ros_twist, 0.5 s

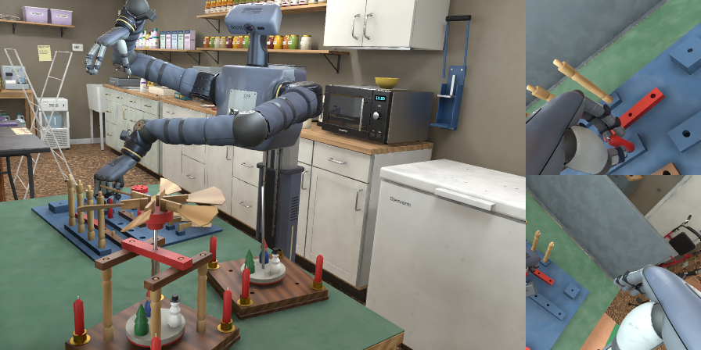R 461 -228 412, 0 0 -100, 100 0 0, 96, tips 15 -12 123, 21 106 124, 4 106 125, -13 107 122, -28 104 102. L 595 -33 65, 0 0 -100, -99 14 0, 9, tips 15 -33 125, 24 -57 125, 6 -57 126, -10 -40 66, -21 -39 60. Base. Camera 1237 1057 466, -74 -63 -24, -66 75 5

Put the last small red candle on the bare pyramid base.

right_twist: {linear: {x: 0.000, y: 0.000, z: 0.000}, angular: {x: 0.00, y: 0.00, z: 0.00}}
right_gripper: {position: 0.096}
right_thumb: {thumb_x: 0.000, thumb_y: 0.000, thumb_z: 0.000}
right_index: {index_x: 0.000, index_y: 0.000, index_z: 0.000}
right_middle: {middle_x: 0.000, middle_y: 0.000, middle_z: 0.000}
right_ring: {ring_x: 0.000, ring_y: 0.000, ring_z: 0.000}
right_little: {little_x: 0.000, little_y: 0.000, little_z: 0.000}
left_twist: {linear: {x: 0.000, y: 0.000, z: 0.000}, angular: {x: 0.00, y: 0.00, z: 0.00}}
left_gripper: {position: 0.004}
left_thumb: {thumb_x: 0.000, thumb_y: -0.011, thumb_z: -0.003}
left_index: {index_x: -0.001, index_y: 0.007, index_z: 0.001}
left_middle: {middle_x: 0.000, middle_y: 0.002, middle_z: -0.001}
left_ring: {ring_x: 0.000, ring_y: -0.001, ring_z: -0.002}
left_little: {little_x: 0.000, little_y: 0.000, little_z: 0.000}
cmd_vel: {linear: {x: 0.000, y: 0.000}, angular: {z: 0.000}}
